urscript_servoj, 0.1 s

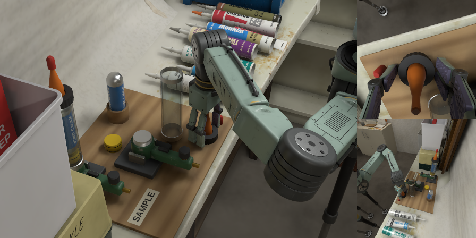R joints -56 104 77 134 -109 -89 -35, 545 -78 30, 0 0 -100, 71 71 0, 66. Torso joints 618. Base. Camera 700 813 877, -7 -74 -67, -100 9 0
servoj([-0.9831, 1.8145, 1.3494, 2.3457, -1.9033, -1.5533, -0.6025])
rq_move(115)
set_torso([0.618])
set_base([0.000, 0.000, 0.0000])

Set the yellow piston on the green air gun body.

rq_move(102)
set_base([0.000, 0.000, -0.0003])
